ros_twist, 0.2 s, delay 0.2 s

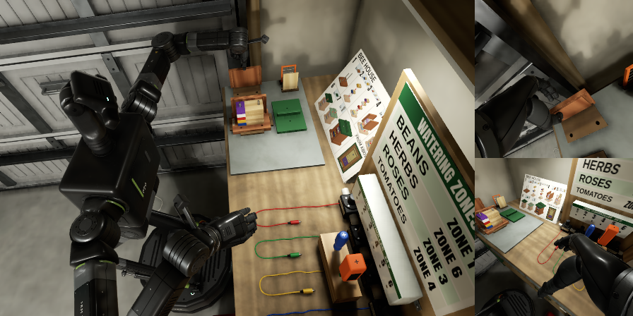R 366 -164 257, -19 46 -87, 92 39 0, 96, tips 15 -12 123, 21 106 124, 4 106 125, -13 107 122, -28 104 102. L 354 624 149, 0 0 -100, 14 -99 0, 31, tips 15 -24 124, 24 -70 125, 7 -70 125, -10 -40 66, -21 -39 60. Base. Camera 486 -492 1015, -12 57 -81, 99 7 -9

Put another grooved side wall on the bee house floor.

right_twist: {linear: {x: 0.000, y: 0.000, z: 0.000}, angular: {x: 0.00, y: 0.00, z: 0.00}}
right_gripper: {position: 0.096}
right_thumb: {thumb_x: 0.000, thumb_y: 0.000, thumb_z: 0.000}
right_index: {index_x: 0.000, index_y: 0.000, index_z: 0.000}
right_middle: {middle_x: 0.000, middle_y: 0.000, middle_z: 0.000}
right_ring: {ring_x: 0.000, ring_y: 0.000, ring_z: 0.000}
right_little: {little_x: 0.000, little_y: 0.000, little_z: 0.000}
left_twist: {linear: {x: 0.004, y: 0.004, z: -0.061}, angular: {x: 0.03, y: -0.03, z: 0.00}}
left_gripper: {position: 0.032}
left_thumb: {thumb_x: 0.000, thumb_y: 0.000, thumb_z: 0.000}
left_index: {index_x: 0.000, index_y: 0.000, index_z: 0.000}
left_middle: {middle_x: 0.000, middle_y: 0.000, middle_z: 0.000}
left_ring: {ring_x: 0.000, ring_y: 0.000, ring_z: 0.000}
left_little: {little_x: 0.000, little_y: 0.000, little_z: 0.000}
cmd_vel: {linear: {x: 0.000, y: 0.000}, angular: {z: 0.00}}
